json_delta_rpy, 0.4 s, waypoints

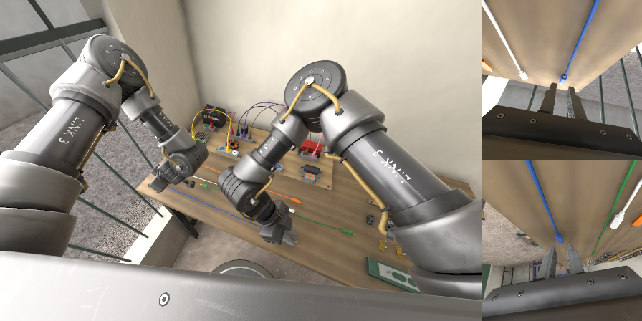R 268 -140 35, -21 -64 -74, 95 -31 0, 21. L 431 356 35, 21 64 -74, -95 31 1, 21. Base. Camera 125 6 576, 63 5 -78, 8 -100 0

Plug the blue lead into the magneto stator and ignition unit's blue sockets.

{"right": {"position": {"x": 0.5, "y": 0.9, "z": -19.9}}, "left": {"position": {"x": 0.8, "y": 0.4, "z": -19.9}, "rotation": {"roll": -0.1, "pitch": -0.1, "yaw": 0.0}}}
